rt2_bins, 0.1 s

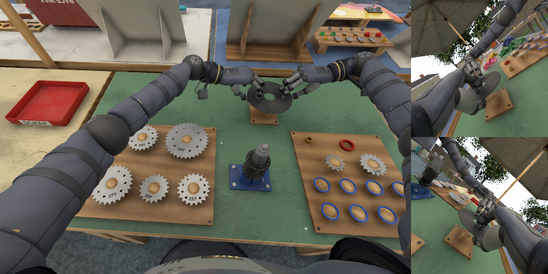R 575 -320 86, 4 57 -82, -1 82 57, 18, tips 15 30 124, 23 63 125, 6 65 125, -10 42 56, -22 42 51. L 581 -203 85, -3 -57 -82, 10 81 -57, 18, tips 15 -30 124, 23 -63 125, 7 -64 124, -10 -42 56, -22 -42 51. Base. Head -5 55. Camera 122 -6 521, 57 -5 -82, -8 -100 0

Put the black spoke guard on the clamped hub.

0 128 128 135 128 128 128 246 128 128 128 128 128 128 128 128 128 128 128 128 128 128 128 128 128 135 128 128 128 246 128 128 128 128 128 128 128 128 128 128 128 128 128 128 128 128 128 128 128 128
